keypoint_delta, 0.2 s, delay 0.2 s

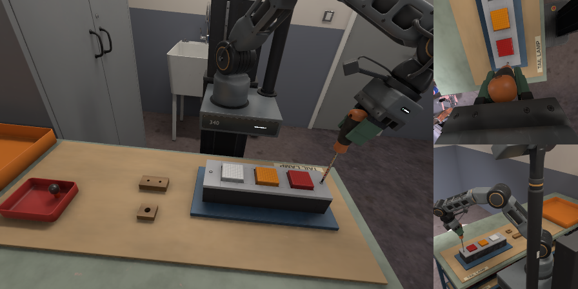R 308 223 391, -39 92 4, 7 -1 100, 32. Base. Camera 461, 5 58 81, 100 -8 0

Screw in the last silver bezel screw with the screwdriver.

R480501464522502597544503520 B500500500
